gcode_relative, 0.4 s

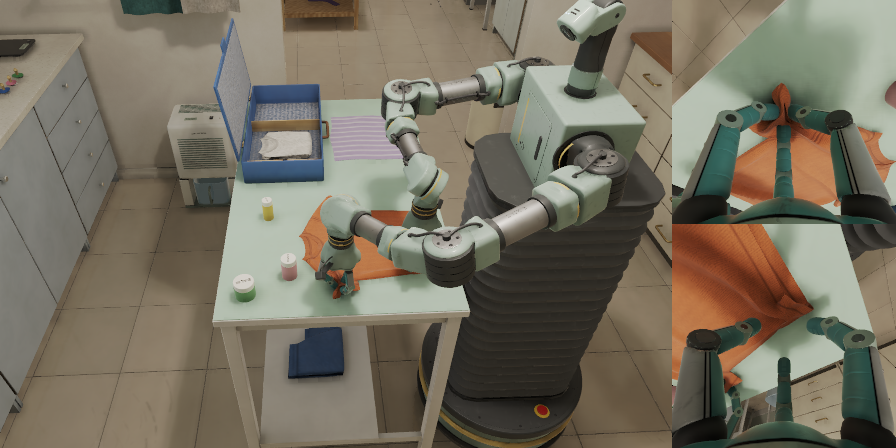R 371 127 895, 0 0 -100, -44 90 0, 59, tips 0 -38 147, 33 19 147, -33 19 147. L 568 178 856, 0 -1 -100, 100 -6 1, 12, tips 0 13 145, 12 -7 144, -13 -8 144. Base. Camera 601 1084 1855, -2 -75 -66, -100 3 -1

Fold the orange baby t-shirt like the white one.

T2 G91 G1 X2.2 Y0.0 Z-0.9 A0.0 B0.0 C0.0 S16.2
T2 M100 (thumb) 0.0 1.2 0.9
T2 M100 (index) 1.6 -0.8 0.8
T2 M100 (middle) -2.4 -0.8 1.4
